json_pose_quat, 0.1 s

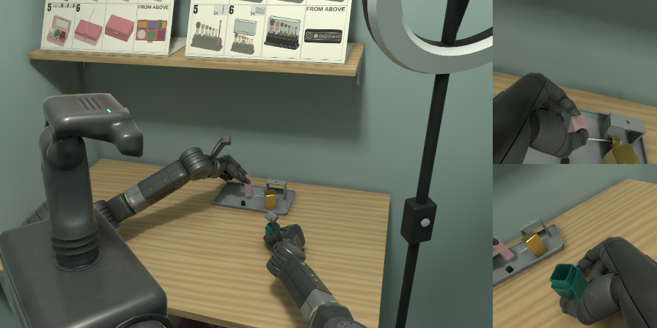R 559 197 829, 0 87 -50, 100 0 0, 16, tips 16 26 124, 15 69 125, 7 45 63, -10 42 56, -22 42 51. L 627 413 884, 62 -33 -71, -47 -88 0, 7, tips 15 -31 124, 15 -62 125, 7 -44 69, -10 -40 60, -21 -40 55. Base. Camera -54 -581 1616, 49 72 -49, 81 -59 -5
{"right": {"position": [0.559, 0.197, 0.829], "rotation": [0.353, -0.613, -0.612, -0.353], "gripper": 0.016, "thumb": [0.016, 0.026, 0.124], "index": [0.015, 0.069, 0.125], "middle": [0.007, 0.045, 0.063], "ring": [-0.010, 0.042, 0.056], "little": [-0.022, 0.042, 0.051]}, "left": {"position": [0.627, 0.413, 0.884], "rotation": [0.092, 0.896, -0.224, 0.371], "gripper": 0.007, "thumb": [0.015, -0.031, 0.124], "index": [0.015, -0.062, 0.125], "middle": [0.007, -0.044, 0.069], "ring": [-0.010, -0.040, 0.060], "little": [-0.021, -0.040, 0.055]}, "base": [0.000, 0.000, 0.000]}

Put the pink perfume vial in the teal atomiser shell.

{"right": {"position": [0.559, 0.197, 0.827], "rotation": [0.353, -0.615, -0.611, -0.352], "gripper": 0.001, "thumb": [0.017, 0.047, 0.118], "index": [0.018, 0.048, 0.119], "middle": [0.007, 0.044, 0.063], "little": [-0.022, 0.041, 0.051]}, "left": {"position": [0.618, 0.387, 0.900], "rotation": [0.120, 0.878, -0.290, 0.363], "gripper": 0.000, "thumb": [0.017, -0.044, 0.120], "index": [0.017, -0.050, 0.121], "middle": [0.007, -0.044, 0.066], "ring": [-0.010, -0.041, 0.057], "little": [-0.021, -0.041, 0.053]}}
